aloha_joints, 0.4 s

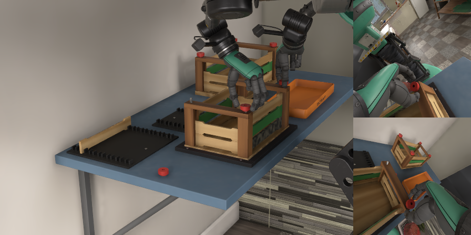R joints 73 36 -99 123 46 -114 146, 353 -127 159, 0 0 -100, 52 -85 0, 36, tips 15 21 124, 24 72 126, 7 72 125, -10 40 66, -21 39 60. L joints 91 32 -112 92 120 -89 -128, 354 122 162, -1 -1 -100, 100 -2 -1, 36, tips 15 -21 124, 24 -72 125, 6 -72 125, -10 -41 66, -21 -39 60. Torso joints 353. Base. Camera -284 1435 667, 51 -79 -35, -84 -54 -3
[1.595, 0.564, -1.961, 1.602, 2.101, -1.550, -2.241, 0.37, 0.015, -0.021, 0.124, 0.024, -0.072, 0.125, 0.006, -0.072, 0.125, -0.010, -0.041, 0.066, -0.021, -0.039, 0.060, 1.278, 0.623, -1.728, 2.146, 0.809, -1.984, 2.545, 0.37, 0.015, 0.021, 0.124, 0.024, 0.072, 0.126, 0.007, 0.072, 0.125, -0.010, 0.040, 0.066, -0.021, 0.039, 0.060, 0.353, 0.000, 0.000, 0.000]

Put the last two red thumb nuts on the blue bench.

[1.598, 0.557, -1.966, 1.600, 2.094, -1.553, -2.239, 0.34, 0.015, -0.024, 0.124, 0.024, -0.069, 0.125, 0.006, -0.068, 0.125, -0.010, -0.041, 0.065, -0.021, -0.039, 0.060, 1.298, 0.617, -1.743, 2.140, 0.836, -1.979, 2.565, 0.33, 0.015, 0.024, 0.124, 0.024, 0.067, 0.126, 0.007, 0.068, 0.125, -0.010, 0.040, 0.066, -0.022, 0.039, 0.059, 0.353, 0.000, 0.000, 0.000]
